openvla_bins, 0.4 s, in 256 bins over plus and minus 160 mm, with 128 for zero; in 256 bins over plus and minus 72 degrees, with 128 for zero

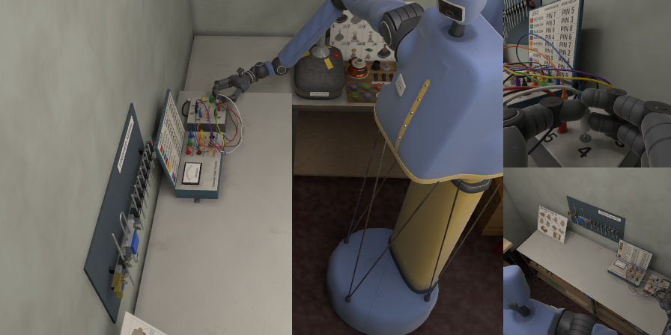R -158 -318 2331, -77 52 -37, -64 -57 52, 0, tips 0 -13 159, 15 3 161, -15 12 161. Base. Camera 2503, -2 -64 -77

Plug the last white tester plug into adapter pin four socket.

127 133 131 128 128 128 0 128 128 128 128 128 128 128 128 128 128 128 128
